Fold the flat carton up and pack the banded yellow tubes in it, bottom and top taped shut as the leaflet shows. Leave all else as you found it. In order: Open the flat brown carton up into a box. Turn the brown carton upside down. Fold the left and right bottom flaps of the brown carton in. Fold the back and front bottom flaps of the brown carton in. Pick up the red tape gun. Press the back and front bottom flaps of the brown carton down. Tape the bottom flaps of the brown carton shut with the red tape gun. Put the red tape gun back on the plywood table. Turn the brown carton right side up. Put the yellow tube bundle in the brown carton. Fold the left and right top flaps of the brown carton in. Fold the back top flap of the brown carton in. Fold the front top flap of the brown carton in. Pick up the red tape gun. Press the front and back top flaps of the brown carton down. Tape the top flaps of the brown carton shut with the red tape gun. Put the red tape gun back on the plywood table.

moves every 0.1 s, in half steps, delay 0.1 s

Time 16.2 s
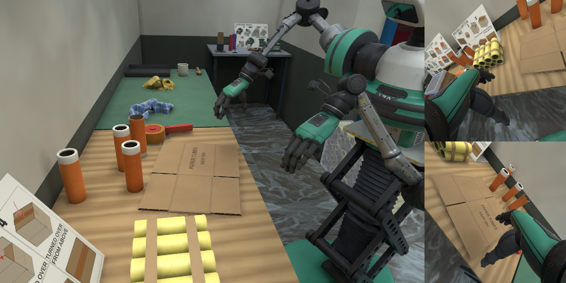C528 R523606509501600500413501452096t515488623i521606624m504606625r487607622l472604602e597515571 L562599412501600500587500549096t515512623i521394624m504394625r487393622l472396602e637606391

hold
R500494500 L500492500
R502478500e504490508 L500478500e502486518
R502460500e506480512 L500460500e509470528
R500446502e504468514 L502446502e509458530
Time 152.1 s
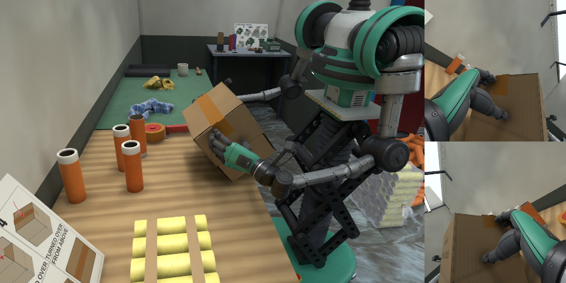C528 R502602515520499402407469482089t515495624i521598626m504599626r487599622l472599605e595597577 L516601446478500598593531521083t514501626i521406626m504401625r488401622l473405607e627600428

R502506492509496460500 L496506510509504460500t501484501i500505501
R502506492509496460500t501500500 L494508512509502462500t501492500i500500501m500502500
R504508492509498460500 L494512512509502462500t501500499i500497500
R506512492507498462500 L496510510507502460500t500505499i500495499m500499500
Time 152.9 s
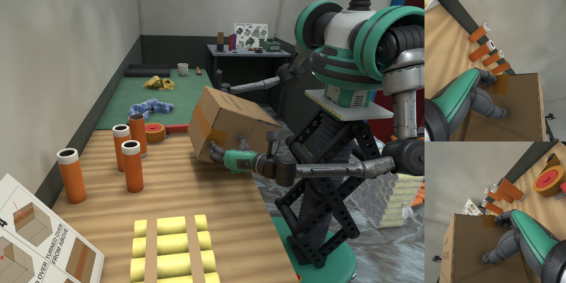C528 R501606515519500402405526482089t514495624i521598626m504599625r487599622l472599605e594589595 L515606447480500598595474520076t515496626i521405626m504406625r488401622l473404607e632593412

R502506494503498476500m500497501 L498506510505502476500t500505499
Li500499500
L500498508t501503500i500499500
R506498492t501501500
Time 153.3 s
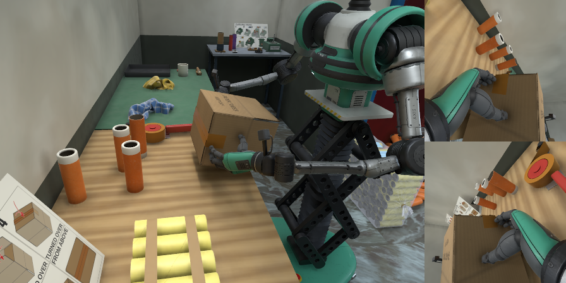C528 R501607515518500402410540483089t515495624i521598626m504599625r487599622l472599605e592585599 L514607447480501598590460519083t514501625i521403626m504404625r488401622l473404607e631590406

R504498492500496496500 L500500508502502498500t501502500i500499500m500498501
R502504492502496484500 L498502510504502484500
R502506492505498470500m500496501 L498508510507502470500
R504512492505498462500 L498512512509502462500
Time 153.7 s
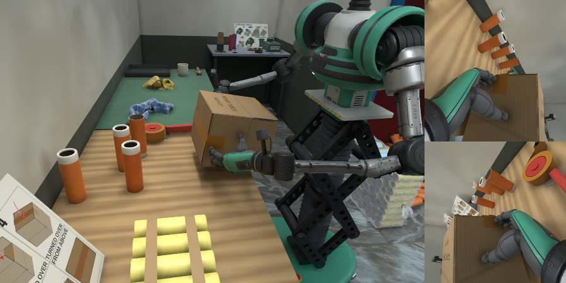C528 R501608515518500402413546484089t515495624i521598626m504599625r487599622l472599605e591584600 L514608447479501598587454519085t515503625i521402626m504403625r488401622l473404606e630589405

R504514492505498460500 L498516510511504462500
R504514492505498458500 L498512510509504462500
R504510492507498460500 L496512512509504460500
R504510494507498460500t500501501m500496501 L498512512509502460500
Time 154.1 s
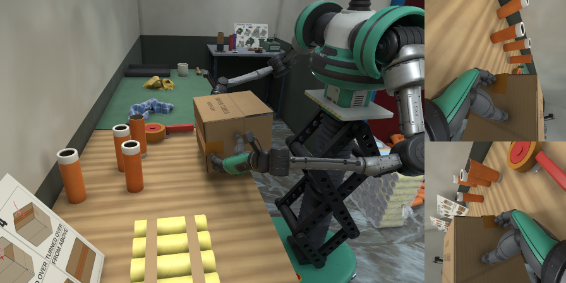C528 R501611515518500402429570488089t516495624i521598626m504599625r487599622l472599605e585578604 L514611447480501598571431515086t515503625i521402626m504402625r488401622l473404606e626584398

R502512494505498460500 L500516512511502460500
R502512492505498460500 L498516512511504460500
R504510492505500460500 L496514510509504460500
R504510492505500460500 L498512510509502460500
